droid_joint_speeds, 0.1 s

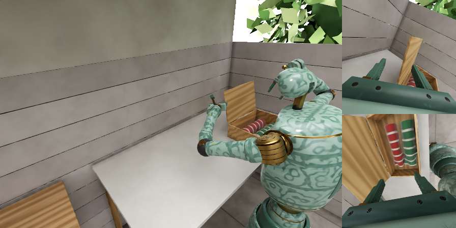R joints 138 93 -80 127 -117 137 -99, 327 -383 371, 33 16 -93, -94 5 -33, 80. L joints 74 14 -62 90 74 -31 18, 590 -132 299, 40 -91 -13, -88 -42 21, 70. Torso joints 284. Base. Camera -126 902 827, 71 -55 -44, -64 -77 -5

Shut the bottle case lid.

[0.01, -0.01, 0.06, -0.02, -0.03, 0.10, -0.06, 0.28, 0.04, -0.05, -0.01, -0.09, 0.07, 0.02, -0.07, 0.37, 0.000, 0.000, 0.000, 0.00]
